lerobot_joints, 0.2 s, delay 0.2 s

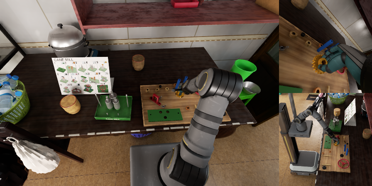R joints 28 38 7 108 14 -3 -20, 528 -170 864, 1 -1 -100, 95 -31 1, 21, tips 13 22 104, 18 54 105, 3 56 105. Torso joints 577. Base. Camera 15 153 1543, 61 -4 -79, -7 -100 0
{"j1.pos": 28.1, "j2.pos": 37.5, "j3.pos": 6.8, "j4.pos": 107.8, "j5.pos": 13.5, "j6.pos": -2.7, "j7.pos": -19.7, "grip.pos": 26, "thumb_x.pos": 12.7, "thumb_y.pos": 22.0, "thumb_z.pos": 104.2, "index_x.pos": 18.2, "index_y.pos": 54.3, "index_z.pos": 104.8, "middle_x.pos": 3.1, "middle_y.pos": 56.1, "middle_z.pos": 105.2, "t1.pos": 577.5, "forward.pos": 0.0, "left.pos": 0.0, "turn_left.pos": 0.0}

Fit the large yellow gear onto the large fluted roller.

{"j1.pos": -7.0, "j2.pos": 32.3, "j3.pos": -15.5, "j4.pos": 109.6, "j5.pos": 22.8, "j6.pos": 2.5, "j7.pos": -10.7, "grip.pos": 7, "thumb_x.pos": 13.7, "thumb_y.pos": 40.5, "thumb_z.pos": 98.3, "index_x.pos": 17.3, "index_y.pos": 43.8, "index_z.pos": 101.2, "middle_x.pos": 4.0, "middle_y.pos": 48.7, "middle_z.pos": 102.6, "t1.pos": 577.5, "forward.pos": 0.1, "left.pos": 0.1, "turn_left.pos": 0.0}
